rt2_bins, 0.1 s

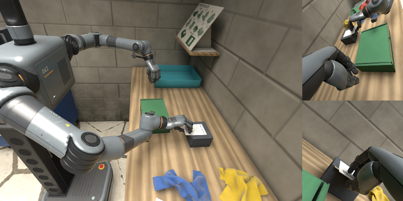R 716 -31 84, 64 5 -76, 76 6 64, 15, tips 17 30 123, 25 62 124, 6 62 124, -14 58 121. L 536 309 177, -1 0 -100, -66 75 0, 4, tips 17 -37 124, 24 -57 125, 6 -57 124, -14 -58 121. Base. Camera 497 -575 662, 4 80 -59, 100 -1 5

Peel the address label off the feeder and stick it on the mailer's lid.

0 128 128 128 128 128 128 233 128 130 128 128 127 128 128 127 128 128 127 128 128 128 128 128 128 128 246 128 128 128 128 128 128 128 128 128 128 128 128 128 128 128
